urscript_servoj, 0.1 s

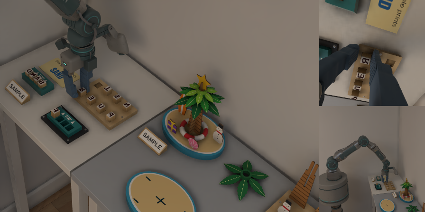R joints -2 54 91 0 35 94, 633 17 849, 0 0 -100, 100 -3 0, 29. Torso joints 247. Camera -76 -844 1928, 54 44 -71, 69 -72 9
servoj([-0.0281, 0.9344, 1.5918, -0.0022, 0.6072, 1.6326])
rq_move(174)
set_torso([0.247])

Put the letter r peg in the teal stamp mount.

servoj([-0.0283, 0.9354, 1.5905, -0.0023, 0.6084, 1.6330])
rq_move(255)
